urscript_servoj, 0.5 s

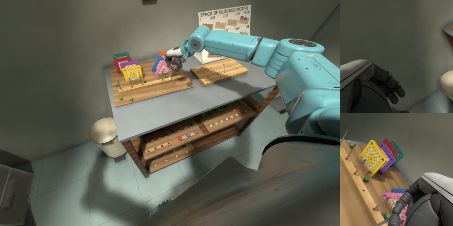R joints 83 61 -78 84 70 -44 17, 634 -373 129, 11 2 -99, 98 18 12, 0, tips 17 37 106, 19 53 108, 6 44 67. L joints 88 41 -29 98 55 -115 30, 548 300 382, 0 0 -100, -100 0 0, 22, tips 15 -28 124, 24 -65 125, 6 -65 125. Torso joints 258. Base. Head -33 52. Camera 151 -41 525, 51 -34 -79, -55 -83 0
servoj([1.4473, 1.0648, -1.3641, 1.4674, 1.2290, -0.7666, 0.3005]) # right
rq_move(255) # right
set_thumb([0.017, 0.037, 0.106]) # right
set_index([0.019, 0.053, 0.108]) # right
set_middle([0.006, 0.044, 0.067]) # right
servoj([1.5368, 0.7069, -0.4995, 1.7186, 0.9683, -2.0115, 0.5294]) # left
rq_move(195) # left
set_thumb([0.015, -0.028, 0.124]) # left
set_index([0.024, -0.065, 0.125]) # left
set_middle([0.006, -0.065, 0.125]) # left
set_torso([0.258])
set_base([0.000, 0.000, 0.0000])
set_head([-0.5832, 0.9129])

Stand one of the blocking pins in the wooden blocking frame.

servoj([1.4289, 1.1122, -1.3571, 1.4926, 1.2662, -0.7523, 0.2628]) # right
set_thumb([0.019, 0.039, 0.104]) # right
set_index([0.020, 0.050, 0.106]) # right
rq_move(194) # left
set_thumb([0.015, -0.027, 0.124]) # left
